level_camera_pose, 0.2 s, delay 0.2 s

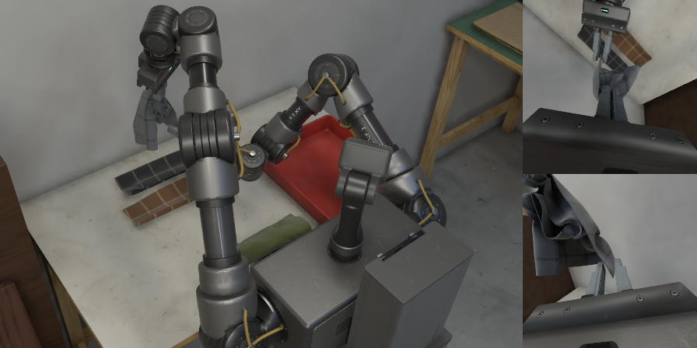R -178 1018 1230, -90 -21 39, 39 0 92, 18. L -200 871 1165, -13 95 28, -44 20 -88, 3. Base. Camera 1212, 2 69 72, 100 -3 0
R455754557410479539539500592018 L450718541487595528456520412003 B500500500

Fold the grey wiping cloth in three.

R455754557410479539539500592000 L450718541487595528456520412004
